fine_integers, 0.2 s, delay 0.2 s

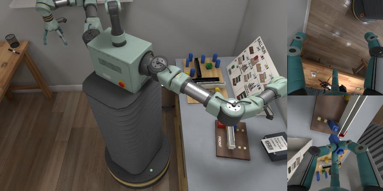R 219 -620 175, -12 37 -92, -32 87 39, 12, tips 0 -5 145, 16 9 146, -17 9 146. L 49 607 280, 0 0 -100, 0 -100 0, 142, tips 0 82 147, 71 -41 147, -71 -41 147. Base. Camera -608 -653 1170, 49 42 -77, 58 -81 -7
21924,-62012,17469,5274,-29762,-5992,1192,0,-498,14502,1554,864,14561,-1686,899,14571,4921,60652,28019,31409,-18,-43,14210,0,8201,14656,7110,-4106,14652,-7111,-4103,14653,0,0,0

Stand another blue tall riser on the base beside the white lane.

12848,-68050,17813,6503,-29312,-5740,0,0,288,14081,-125,290,13668,114,399,13671,4905,60664,28011,31404,-15,-30,14210,0,8202,14656,7110,-4106,14652,-7112,-4103,14652,3,1,0
